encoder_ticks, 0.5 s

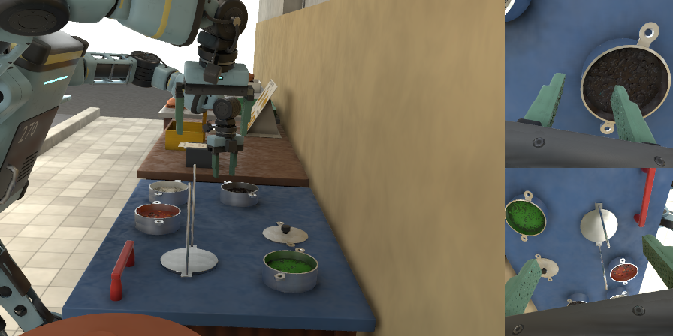R joints -24 139 54 91 132 -79 -62, 514 -236 361, -3 23 -97, -99 -15 0, 110. L joints 115 54 -110 81 93 -72 -31, 549 403 99, 0 1 -100, 85 53 0, 51. Torso joints 433. Base. Camera 527 -1202 540, 7 97 -25, 100 -5 6
1778,3625,2660,3085,3552,1154,1342,110,3356,2664,799,2973,3110,1232,1693,51,433,0,0,2048

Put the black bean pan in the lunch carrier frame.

1779,3624,2661,3085,3553,1153,1342,110,3288,2621,790,2931,3094,1299,1686,32,433,0,0,2048
